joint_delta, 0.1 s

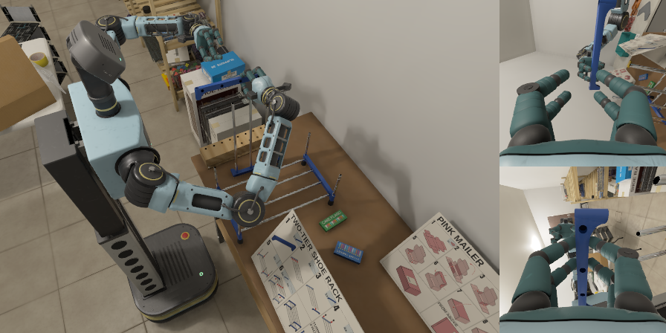R joints 62 33 -40 95 -63 65 -38, 492 12 525, -4 97 -24, -9 -24 -97, 11, tips 18 -14 131, 19 14 131, -19 13 131, -19 -14 130. L joints 89 79 -88 105 7 62 96, 445 172 549, 2 -99 12, -15 -12 -98, 36, tips 19 26 131, 19 -26 131, -19 -26 131, -19 26 131. Torso joints 811. Base. Camera 96 -802 1273, 26 53 -81, 89 -45 -1

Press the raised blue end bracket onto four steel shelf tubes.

R525403469444473428526489t500519491i500469482m500470482r500529483 L499501500501501499499500i500500500m500499499r500500500 B500500500
